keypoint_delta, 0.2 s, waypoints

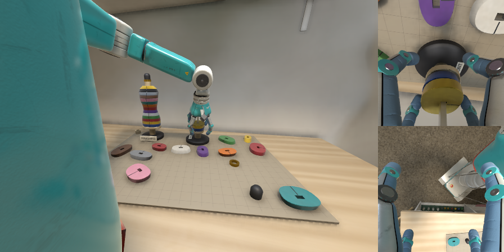R 319 -176 -143, -12 94 -33, -63 19 75, 126, tips 0 -73 123, 72 0 123, 0 72 123, -72 0 123. L 44 182 526, -1 95 31, -68 22 -70, 79, tips 0 46 123, 46 0 123, 0 -46 123, -46 0 123. Base. Head 56 18. Camera 263, 0 31 95, 100 0 0

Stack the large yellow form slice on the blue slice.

R500500500 L500500500496501496502500503t500512500i512500500m500510501r509500501 B500500500 E499500
